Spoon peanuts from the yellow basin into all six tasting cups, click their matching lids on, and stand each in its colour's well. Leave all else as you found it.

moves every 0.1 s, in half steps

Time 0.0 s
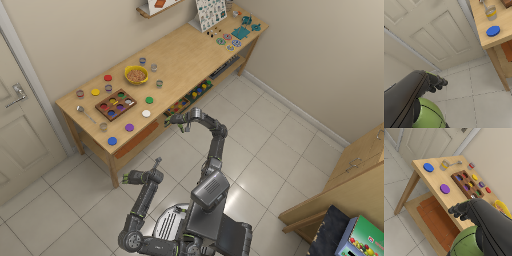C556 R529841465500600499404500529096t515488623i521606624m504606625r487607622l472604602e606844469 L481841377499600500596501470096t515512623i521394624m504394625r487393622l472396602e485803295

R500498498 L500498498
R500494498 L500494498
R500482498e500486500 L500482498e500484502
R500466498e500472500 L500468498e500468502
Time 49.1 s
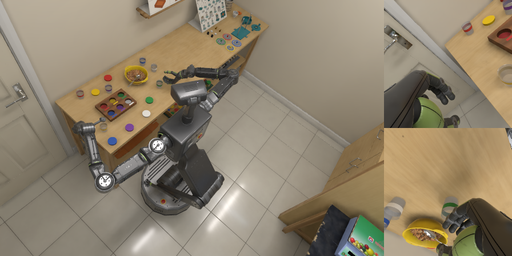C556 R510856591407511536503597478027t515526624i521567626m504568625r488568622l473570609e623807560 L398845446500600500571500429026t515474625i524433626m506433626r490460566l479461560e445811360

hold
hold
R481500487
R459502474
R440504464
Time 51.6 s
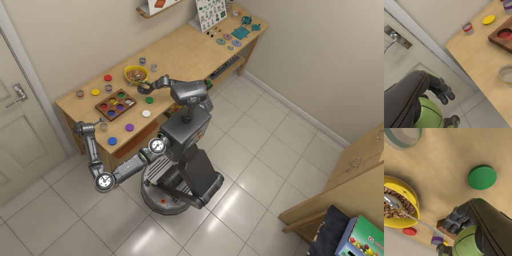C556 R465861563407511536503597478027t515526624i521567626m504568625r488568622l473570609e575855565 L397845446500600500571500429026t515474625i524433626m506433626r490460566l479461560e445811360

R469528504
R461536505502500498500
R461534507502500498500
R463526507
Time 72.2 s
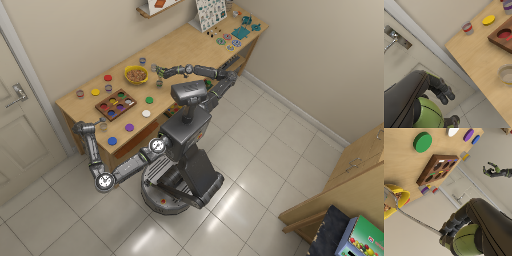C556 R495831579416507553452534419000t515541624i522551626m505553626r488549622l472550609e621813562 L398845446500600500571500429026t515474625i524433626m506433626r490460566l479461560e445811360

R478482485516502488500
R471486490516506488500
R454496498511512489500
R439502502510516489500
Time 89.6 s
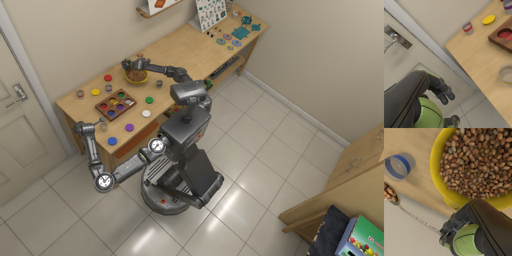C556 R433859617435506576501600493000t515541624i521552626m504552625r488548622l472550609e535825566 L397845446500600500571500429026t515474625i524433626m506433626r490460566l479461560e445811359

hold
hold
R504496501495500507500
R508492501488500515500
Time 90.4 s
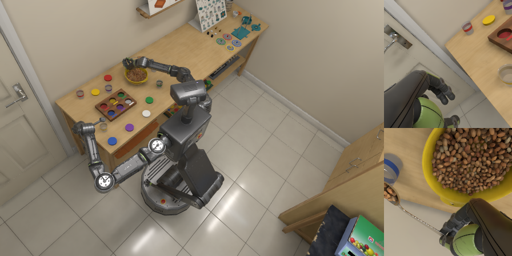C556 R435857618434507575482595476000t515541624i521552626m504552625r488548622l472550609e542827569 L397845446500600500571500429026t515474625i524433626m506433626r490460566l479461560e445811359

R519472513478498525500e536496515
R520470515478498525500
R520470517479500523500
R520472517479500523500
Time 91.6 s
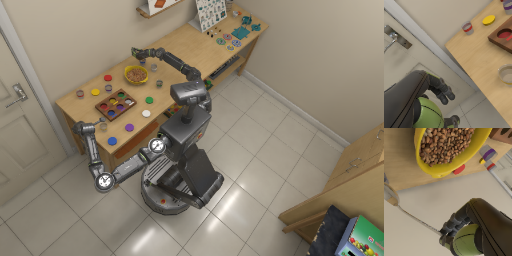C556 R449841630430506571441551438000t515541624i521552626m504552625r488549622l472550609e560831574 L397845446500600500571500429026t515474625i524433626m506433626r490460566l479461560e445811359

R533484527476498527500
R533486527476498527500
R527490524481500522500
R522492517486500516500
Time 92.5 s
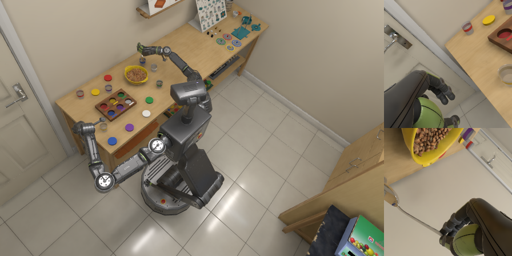C556 R457838637429504570432523430000t515541624i521552626m504553625r488549622l472550609e563837573 L397845446500600500571500429026t515474625i524433626m506433626r490460566l479461560e445811359

R500482498500500498500
R499452496503500496500
R492442483509500491500e504458513
R477458463517500480500
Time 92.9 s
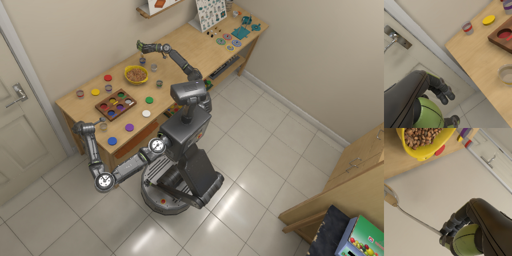C556 R456832637429504570433525430000t515541624i521552626m504553625r488549622l472550609e563832574 L397845446500600500571500429026t515474625i524433626m506433626r490460566l479461560e445811359

R466482437521502477500
R463500414519502478500
R465514399517500482500
R468516395514500484500
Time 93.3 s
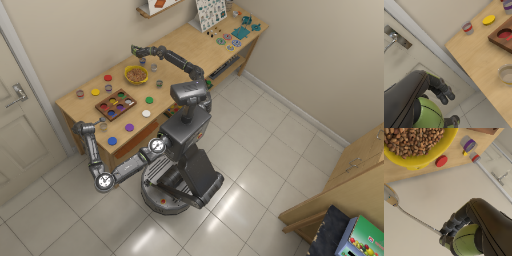C556 R447830619430505571439547436000t515541624i521552626m504553625r488549622l472550609e565826576 L397845446500600500571500429026t515474625i524433626m506433626r490460566l479461560e445811359

R468518395512500485500
R466518395512500485500
R465518397514502484500
R465518397514502484500
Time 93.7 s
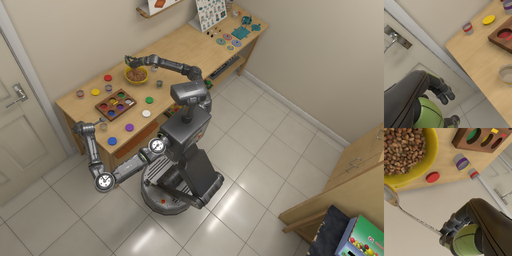C556 R440835596430506572445560442000t515541624i521552626m504553625r488549622l472550609e559826575 L397845446500600500571500429026t515474625i524433626m506433626r490460566l479461560e445811359

R470516405512500487500
R476512420511500489500
R485508448507500493500
R495502477503500496500
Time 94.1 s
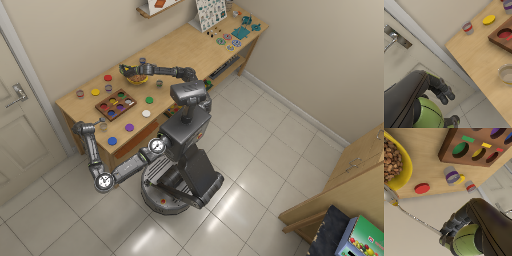C556 R434838579431506572450569447000t515541624i521552626m504553625r488549622l472550609e549828572 L397845446500600500571500429026t515474625i524433626m506433626r490460566l479461560e445811359

hold
hold
hold
R504526501499500504500
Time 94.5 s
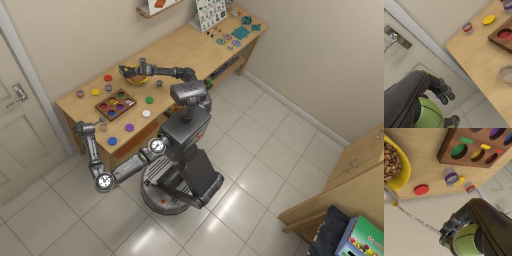C556 R434838578431506572451569447000t515541624i521552626m504553625r488549622l472550609e549828572 L397845446500600500571500429026t515474625i524433626m506433626r490460566l479461560e445811359

R504552501497502508500
R506564503497502506500
R505556505
R506552503502500500500
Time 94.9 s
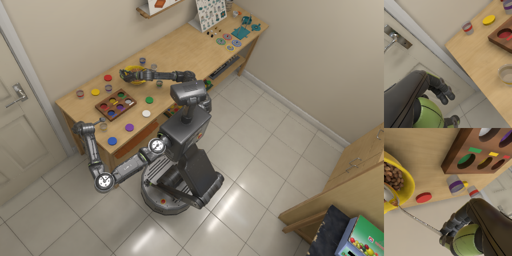C556 R434850579432505573448567447000t515541624i521552626m504553625r488549622l472550609e551836571 L397845446500600500571500429026t515474625i524433626m506433626r490460566l479461560e445811359

R508546503506500497500
R513538510511500489500t503527488m500498499r500496498
R518530515515500482500
R520528517517502478500
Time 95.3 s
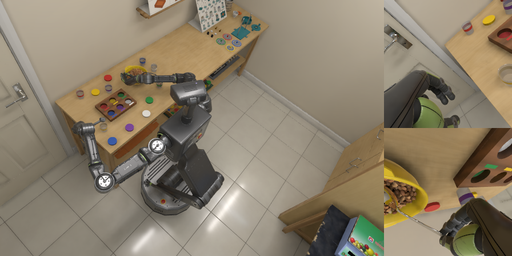C556 R436859580432504573453574452000t514540625i521551626m504553625r487549622l472550609e552838570 L397845446500600500571500429026t515474625i524433626m506433626r490460566l479461560e445811359

R518528515519502478500
R513528510519500480500
R509528507519500480500
R507524505519500476500
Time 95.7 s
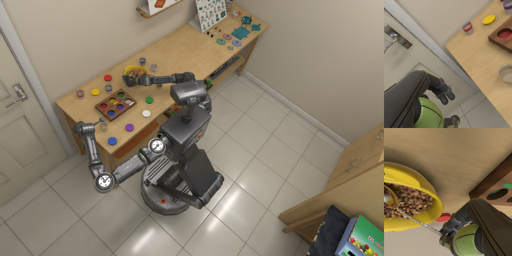C556 R439866583433504574466587464000t514540625i521551626m504553625r487549622l472550609e550837570 L397845446500600500571500429026t515474625i524433626m506433626r490460566l479461560e445811359

R506520503522500475500
R498514498523502475500
R495510493525502475500
R491498491528506490500
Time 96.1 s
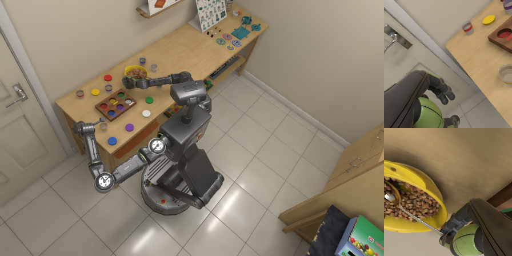C556 R439870583434504575483597481000t515540625i521552626m504553625r487548621l472550609e544835568 L397845446500600500571500429026t515474625i524433626m506433626r490460566l479461560e445811359

R493486493530510504500
R495482493527510512500
R497478496520508515500
R500470498502502512500
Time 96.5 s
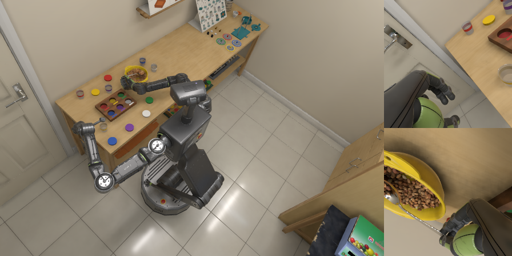C556 R437866581440485578477597501000t515540625i521552626m504552625r487548621l472550609e539838565 L397845446500600500571500429026t515474625i524433626m506433626r490460566l479461560e445811359

R504464499485496508500e512478514
R508456501477494505500
R508454501473492505500
R509454505471490506500
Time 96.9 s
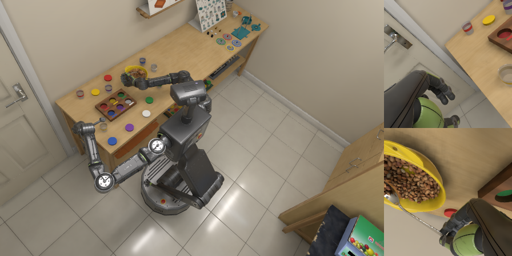C556 R437859581438492578473596488000t515540625i521552626m504553625r487548621l472550609e543832569 L397845446500600500571500429026t515474625i524433626m506433626r490460566l479461560e445811359

R509456505471490504500
R504468503475488493500
R500482498480486481500
R497492496485484474500
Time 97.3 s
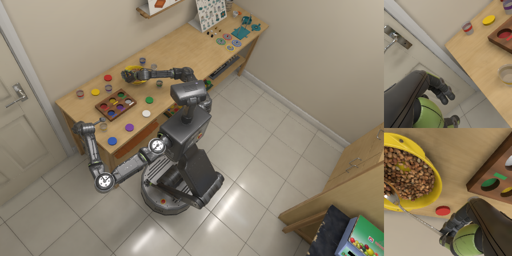C556 R438852582431511572479592466000t515540625i521552626m504553625r487548621l472550609e546826571 L397845446500600500571500429026t515474625i524433626m506433626r490460566l479461560e445811359

R495500491492484473500
R495510489509492477500
R493520489524502485500
R491522491533508492500
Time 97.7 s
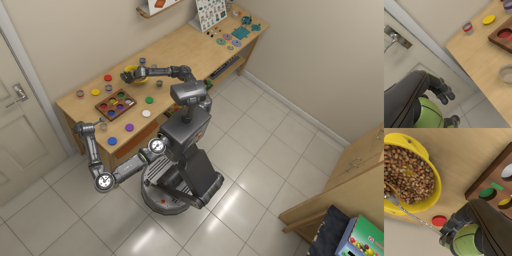C556 R436855579430519568497595469000t515540625i521552626m504552625r487548621l472550609e541823569 L397845446500600500571500429026t515474625i524433626m506433626r490460566l479461560e445811359

R493522491535508495500t502527487r501498499
R497520496531508496500
R498516498525506497500
R500508500514504498500
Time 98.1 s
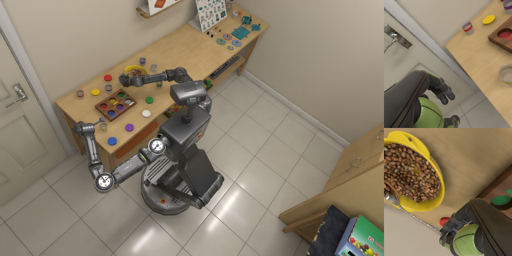C556 R434859578434505575499600492000t515541624i521552626m504553625r487548622l472550609e534825566 L397845446500600500571500429026t515474625i524433626m506433626r490460566l479461560e445811359

R502502500
hold
hold
hold
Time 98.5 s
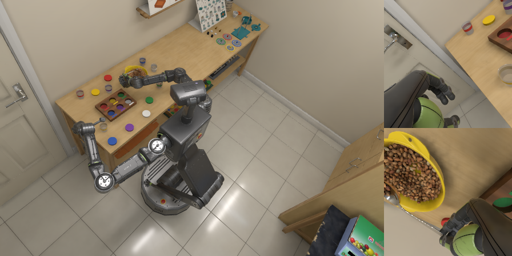C556 R434860579434504575499600494000t515541624i521552626m504553625r487548622l472550609e534825565 L397845446500600500571500429026t515474625i524433626m506433626r490460566l479461560e445811359

hold
R502498472500492500500
R504498442500482500500
R505498416502476500500
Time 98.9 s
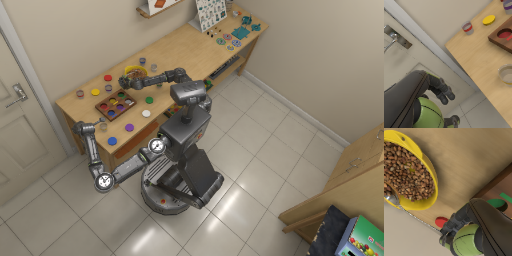C556 R434860572430504571499600494000t515541624i521552626m504553625r487548622l472550609e534826566 L397845446500600500571500429026t515474625i524433626m506433626r490460566l479461560e445811359

R505498404502472500500
R504498396500470500500
R502498395500468500500
R502498395500468500500e483496490
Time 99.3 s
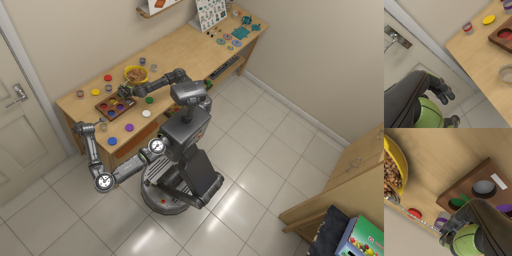C556 R434860553418504557500600494000t515541624i521552626m504553625r487548622l472550609e533827565 L397845446500600500571500429026t515474625i524433626m506433626r490460566l479461560e445811359

R501498397502470500500
R501496397502470500500
R504500396500468498500
R503498398500468498500
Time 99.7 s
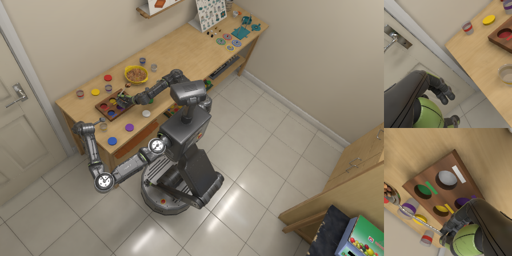C556 R434860529407503536502600495000t515541624i521552626m504553625r487548622l472550609e528827562 L397845446500600500571500429026t515474625i524433626m506433626r490460566l479461560e445811360

R501498397500470500500
R499498397500470500500
R501498397500468500500
R501498397502468500500
